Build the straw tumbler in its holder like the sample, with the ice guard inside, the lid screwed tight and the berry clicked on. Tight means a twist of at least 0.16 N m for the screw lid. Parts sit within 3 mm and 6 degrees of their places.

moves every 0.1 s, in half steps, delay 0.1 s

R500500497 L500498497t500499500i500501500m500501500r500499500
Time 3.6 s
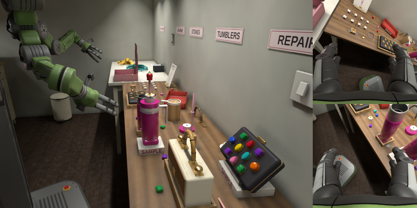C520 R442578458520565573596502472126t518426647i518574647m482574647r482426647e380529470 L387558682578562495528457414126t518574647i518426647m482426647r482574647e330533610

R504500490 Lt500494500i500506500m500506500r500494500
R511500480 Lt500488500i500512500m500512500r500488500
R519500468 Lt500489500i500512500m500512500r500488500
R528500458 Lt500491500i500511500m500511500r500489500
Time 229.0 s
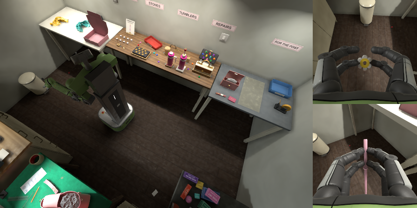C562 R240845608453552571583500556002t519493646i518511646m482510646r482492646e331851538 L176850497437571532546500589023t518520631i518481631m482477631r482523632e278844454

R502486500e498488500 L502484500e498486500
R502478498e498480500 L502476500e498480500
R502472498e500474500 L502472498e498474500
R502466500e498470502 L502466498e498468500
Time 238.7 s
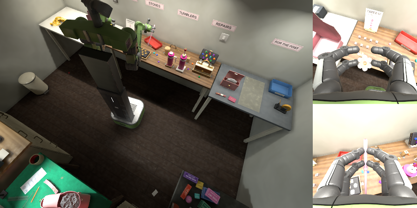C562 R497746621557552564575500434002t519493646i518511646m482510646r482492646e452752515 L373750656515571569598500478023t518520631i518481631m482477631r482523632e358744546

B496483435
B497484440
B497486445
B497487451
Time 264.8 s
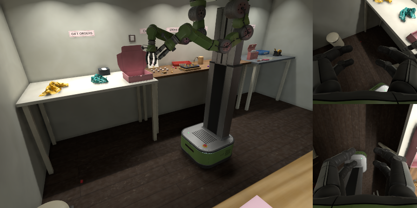C525 R489567605492600496453500588042t519471646i518528646m482529646r482471647e560523641 L501545549423564503504500600053t518535635i518466635m482465634r482535634e619532565

B529499500
B532499500
B535499500
B539498500
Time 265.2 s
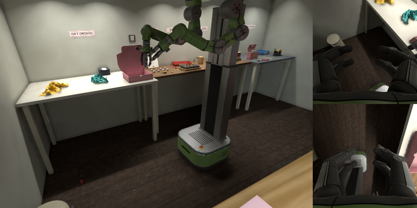C525 R476567598492600496453500588042t519471646i518528646m482529646r482471647e546523635 L489545543423564503504500600053t518535635i518466635m482465634r482535634e604532558

B542498500
B545498500
B548499500
B551498500
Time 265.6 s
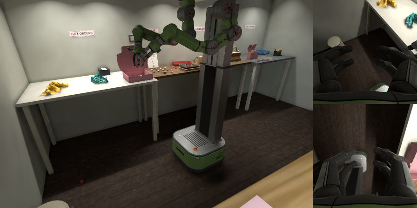C525 R460567591492600496453500588042t519471646i518528646m482529646r482471647e529523627 L472545535423564503504500600053t518535635i518466635m482465634r482535634e587532550

B553498499
B555498499
B557498500
B558498500
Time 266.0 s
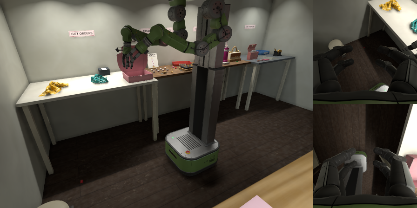C525 R442567582492600496453500588042t519471646i518528646m482529646r482471647e513523619 L454545527423564503504500600053t518535635i518466635m482465634r482535634e572532543

B560497500
B561497500
B561497500
B561498500
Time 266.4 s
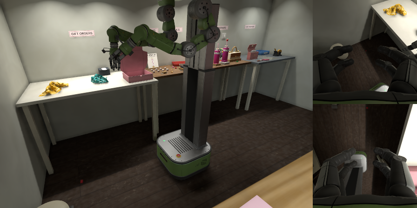C525 R419567571492600496453500588042t519471646i518528646m482529646r482471647e490523608 L431545516423564503504500600053t518535635i518466635m482465634r482535634e549532532

B562498500
B562498500
B561498499
B560497499
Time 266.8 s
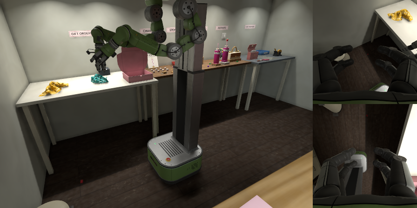C525 R392567559492600496453500588042t519471646i518528646m482529646r482471647e461523594 L405545503423564503504500600053t518535635i518466635m482465634r482535634e520532518

B560497500
B558498500
B556498500
B554498500
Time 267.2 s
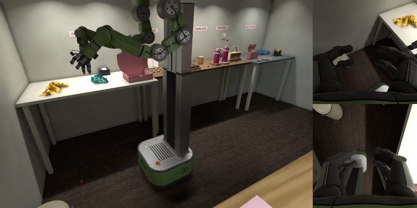C525 R372567549492600496453500589042t519471646i518528646m482529646r482471647e444523586 L384545494423564503504500600053t518535635i518466635m482465634r482535634e502532510

B553498500
B550498500
B547498500
B544498500
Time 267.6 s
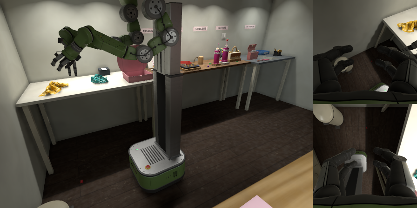C525 R352567540492600496454500589042t519471646i518528646m482529646r482471647e424523577 L364545484423564503504500600053t518535635i518466635m482465634r482535634e482532500

B542499500
B538499500
B535499500
B531498500
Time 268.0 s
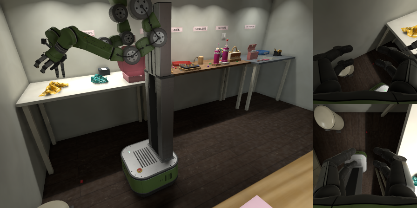C525 R334567531492600496454500589042t519471646i518528646m482529646r482471647e404523568 L346545476424564503504500600053t518535635i518466635m482465634r482535634e463532491

B527499500
B524499499
B520499499
B515499500
